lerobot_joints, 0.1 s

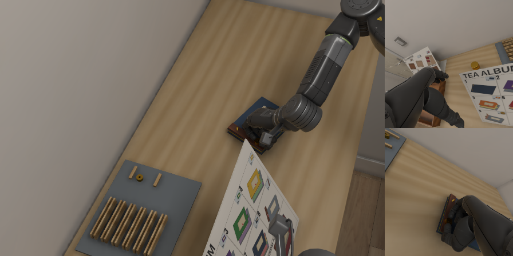R joints 103 77 -122 126 -139 83 -65, 392 -406 21, 1 1 -100, 58 -81 0, 5, tips 18 32 106, 18 60 107, 6 43 72, -10 40 64, -21 40 59. L joints 90 27 -45 86 50 -106 38, 588 171 318, 0 0 -100, -100 0 0, 96, tips 15 12 123, 21 -106 124, 4 -106 125, -13 -107 122, -28 -104 102. Torso joints 247. Base. Camera 649 405 1116, -6 -63 -78, -99 13 -2
{"right_j1.pos": 103.3, "right_j2.pos": 76.7, "right_j3.pos": -122.4, "right_j4.pos": 126.3, "right_j5.pos": -139.1, "right_j6.pos": 82.6, "right_j7.pos": -65.0, "right_grip.pos": 5, "right_thumb_x.pos": 17.7, "right_thumb_y.pos": 31.7, "right_thumb_z.pos": 105.6, "right_index_x.pos": 18.5, "right_index_y.pos": 60.1, "right_index_z.pos": 107.3, "right_middle_x.pos": 5.9, "right_middle_y.pos": 43.2, "right_middle_z.pos": 72.3, "right_ring_x.pos": -9.7, "right_ring_y.pos": 40.0, "right_ring_z.pos": 64.5, "right_little_x.pos": -21.3, "right_little_y.pos": 39.5, "right_little_z.pos": 58.5, "left_j1.pos": 89.9, "left_j2.pos": 26.7, "left_j3.pos": -44.9, "left_j4.pos": 85.8, "left_j5.pos": 50.3, "left_j6.pos": -106.0, "left_j7.pos": 38.4, "left_grip.pos": 100, "left_thumb_x.pos": 15.1, "left_thumb_y.pos": 12.0, "left_thumb_z.pos": 123.1, "left_index_x.pos": 21.1, "left_index_y.pos": -105.7, "left_index_z.pos": 124.2, "left_middle_x.pos": 4.0, "left_middle_y.pos": -106.2, "left_middle_z.pos": 125.3, "left_ring_x.pos": -12.5, "left_ring_y.pos": -106.9, "left_ring_z.pos": 121.5, "left_little_x.pos": -28.1, "left_little_y.pos": -104.4, "left_little_z.pos": 102.2, "t1.pos": 246.6, "forward.pos": 0.0, "left.pos": 0.0, "turn_left.pos": 0.0}

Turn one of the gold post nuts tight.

{"right_j1.pos": 101.5, "right_j2.pos": 72.0, "right_j3.pos": -120.3, "right_j4.pos": 123.6, "right_j5.pos": -133.4, "right_j6.pos": 89.6, "right_j7.pos": -53.6, "right_grip.pos": 0, "right_thumb_x.pos": 19.8, "right_thumb_y.pos": 45.9, "right_thumb_z.pos": 98.9, "right_index_x.pos": 21.3, "right_index_y.pos": 46.2, "right_index_z.pos": 99.8, "right_middle_x.pos": 5.9, "right_middle_y.pos": 43.2, "right_middle_z.pos": 69.3, "right_ring_x.pos": -9.7, "right_ring_y.pos": 40.0, "right_ring_z.pos": 61.5, "right_little_x.pos": -20.3, "right_little_y.pos": 39.5, "right_little_z.pos": 55.5, "left_j1.pos": 90.0, "left_j2.pos": 26.7, "left_j3.pos": -44.9, "left_j4.pos": 85.7, "left_j5.pos": 50.3, "left_j6.pos": -106.0, "left_j7.pos": 38.4, "left_grip.pos": 100, "left_thumb_x.pos": 15.1, "left_thumb_y.pos": 12.0, "left_thumb_z.pos": 123.1, "left_index_x.pos": 21.1, "left_index_y.pos": -105.7, "left_index_z.pos": 124.2, "left_middle_x.pos": 4.0, "left_middle_y.pos": -106.2, "left_middle_z.pos": 125.3, "left_ring_x.pos": -12.5, "left_ring_y.pos": -106.9, "left_ring_z.pos": 121.5, "left_little_x.pos": -28.1, "left_little_y.pos": -104.4, "left_little_z.pos": 102.2, "t1.pos": 246.5, "forward.pos": -0.1, "left.pos": 0.3, "turn_left.pos": 0.0}
